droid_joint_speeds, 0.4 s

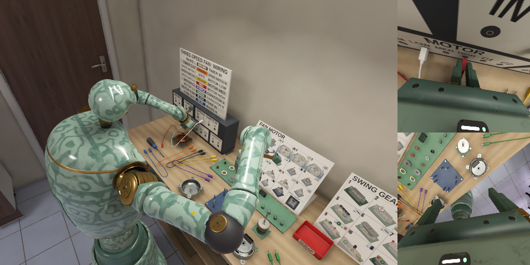R joints 151 73 -123 109 -117 129 -164, 401 -401 311, 0 1 -100, -47 -88 -1, 110. L joints 94 38 -108 82 70 -55 79, 665 241 60, 58 0 -82, 0 -100 1, 11. Torso joints 307. Base. Camera -72 -697 932, 51 61 -60, 79 -62 4

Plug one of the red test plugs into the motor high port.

[0.00, 0.00, 0.00, 0.00, 0.00, 0.00, 0.00, 0.00, 0.03, -0.02, 0.00, -0.03, 0.18, -0.06, -0.10, 1.00, 0.000, 0.000, 0.000, 0.000]
